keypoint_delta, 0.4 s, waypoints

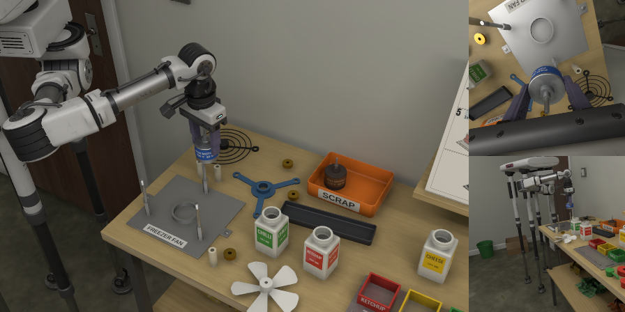R -105 819 1022, 1 100 0, -71 0 70, 55. Base. Camera 998, -3 64 76, 100 5 0

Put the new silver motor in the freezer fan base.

R446548449498501511501501485 B500500500
